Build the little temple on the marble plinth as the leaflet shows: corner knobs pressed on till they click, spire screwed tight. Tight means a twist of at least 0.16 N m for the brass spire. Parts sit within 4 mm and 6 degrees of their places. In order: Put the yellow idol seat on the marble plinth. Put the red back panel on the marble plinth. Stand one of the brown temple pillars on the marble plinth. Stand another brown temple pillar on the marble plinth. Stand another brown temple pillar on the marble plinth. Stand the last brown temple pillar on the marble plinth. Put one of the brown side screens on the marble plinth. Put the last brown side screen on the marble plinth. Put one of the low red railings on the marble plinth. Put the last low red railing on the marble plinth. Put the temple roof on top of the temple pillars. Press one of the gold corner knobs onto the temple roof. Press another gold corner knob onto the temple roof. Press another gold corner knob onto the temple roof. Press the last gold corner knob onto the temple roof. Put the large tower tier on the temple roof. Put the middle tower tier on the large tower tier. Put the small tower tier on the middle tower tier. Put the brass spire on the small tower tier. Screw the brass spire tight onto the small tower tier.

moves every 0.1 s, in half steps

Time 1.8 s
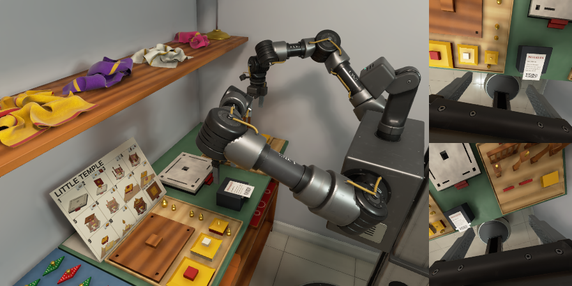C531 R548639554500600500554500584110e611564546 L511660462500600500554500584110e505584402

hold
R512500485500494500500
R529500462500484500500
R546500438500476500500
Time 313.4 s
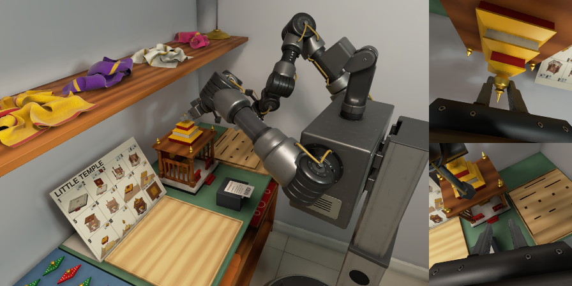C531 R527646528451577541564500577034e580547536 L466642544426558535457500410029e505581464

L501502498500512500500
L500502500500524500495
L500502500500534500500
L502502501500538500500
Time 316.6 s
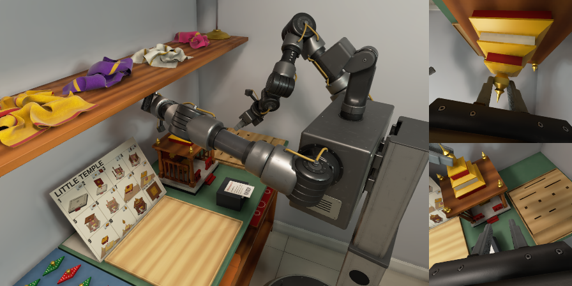C531 R527646528451577541564500577034e580548536 L470642545553558562424500565029e481599445

L500500500500498500500
L500500500500488500500
L500498500500478500500
L498496499500468500500
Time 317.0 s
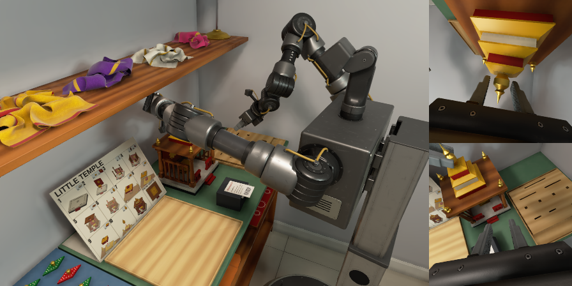C531 R527646528451577541564500577034e580548536 L470643545548558566419500559043e479596441

L498498499500462500500
L497498501500458500500
L497500501500458500500e489470460
L497498501500460500500
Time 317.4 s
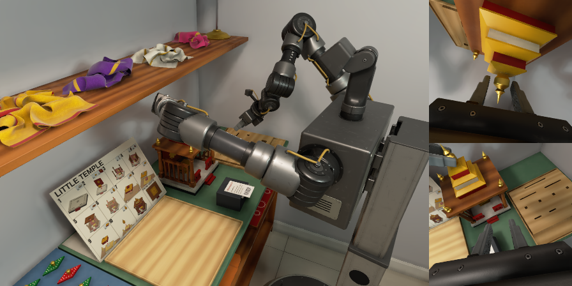C531 R527646528451577541564500577034e580548536 L469642545528558577406500534043e475590431

L496500500500460500500
L496498500500460500500
L496500499499460502500
L498498499499458502500
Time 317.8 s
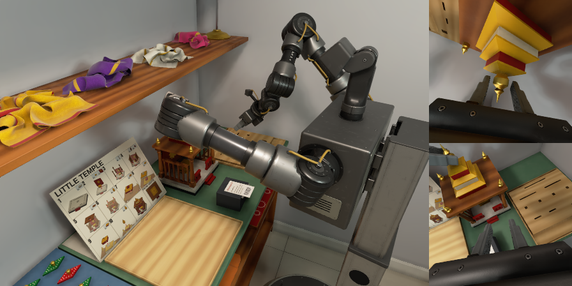C531 R527646528451577541564500577034e580548536 L468642545505558581400500505043e475586427

L497500501500458500500
L497500501500458500500
L497500501500460500500
L498498499500460500500
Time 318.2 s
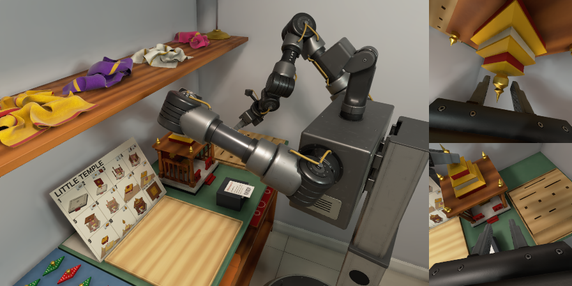C531 R527646528451577541564500577034e580548536 L467642545481558579403500476043e477582430

L498500499500458500500e528476538
L496500499499458502500
L498500499499460502500
L498500499500460500500
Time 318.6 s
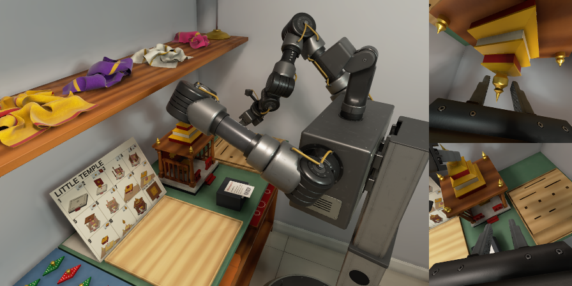C531 R527646528451577541564500577034e580547536 L467642545458557571414500449043e483579439

L499500497500458500500
L497500497498458499500
L497500497498458499500
L499500497498456499500
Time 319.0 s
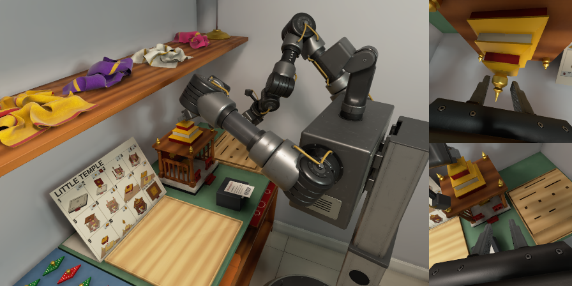C531 R527646528451577541564500577034e580547536 L466642544440558556432501427043e492578450

L501502498500458500500
L499502497500462500500
L499502497497470501500
L499500497497482501500
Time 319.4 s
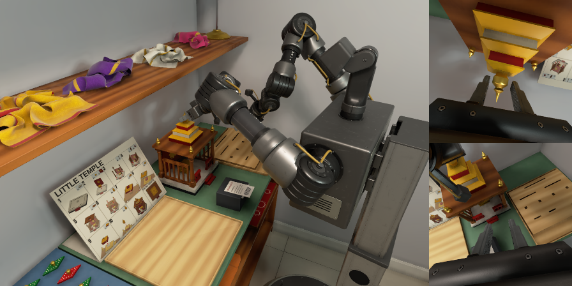C531 R527646528451577541564500577034e580547535 L466642544429558540452501412043e503581462

L501500498500492500500
hold
L498502499500500500482
hold
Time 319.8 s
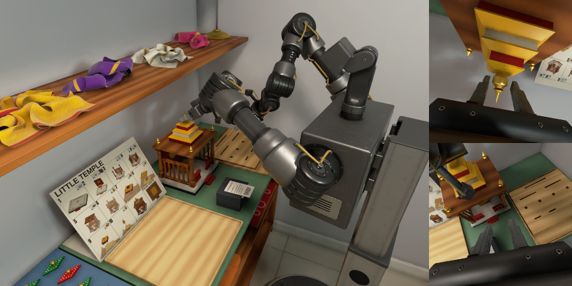C531 R527646528451577541564500577034e580547536 L466642544427558536457500410043e504581464

L500500500
hold
hold
hold
